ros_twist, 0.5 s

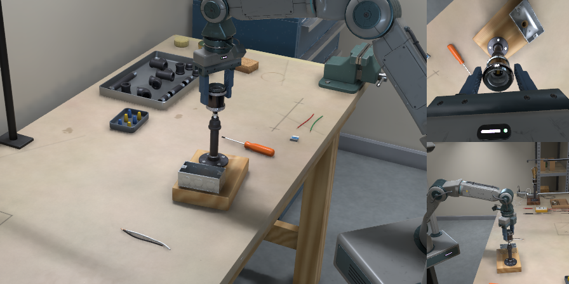R 554 361 221, -1 0 -100, -31 95 0, 60. Camera -860 886 920, 82 -30 -48, -33 -94 3

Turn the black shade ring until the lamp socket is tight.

twist: {linear: {x: -0.001, y: 0.000, z: 0.001}, angular: {x: 0.00, y: 0.00, z: 0.00}}
gripper: {position: 0.049}
